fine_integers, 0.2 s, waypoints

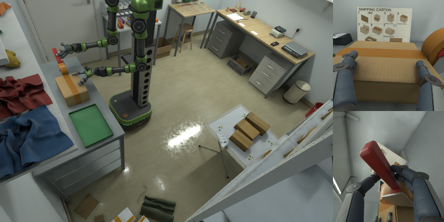R 616 -229 216, 94 32 -15, 1 -45 -89, 17, tips 0 -18 145, 12 12 143, -12 19 146. L 560 34 138, 98 4 -22, 3 -100 -7, 126, tips 0 72 146, 12 -74 147, -12 -78 145. Base. Camera 788 1367 1333, -47 -43 -77, -80 58 16
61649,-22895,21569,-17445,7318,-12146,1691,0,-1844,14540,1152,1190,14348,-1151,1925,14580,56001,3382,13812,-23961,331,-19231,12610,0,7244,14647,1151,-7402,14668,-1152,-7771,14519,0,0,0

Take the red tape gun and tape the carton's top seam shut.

61581,-21950,24768,-18721,6494,-12878,198,0,1524,12651,1152,-629,13529,-1151,-1157,13193,55876,3386,13191,-23997,360,-19074,12610,0,7678,14464,1151,-7379,14708,-1151,-7445,14645,-9,-12,0
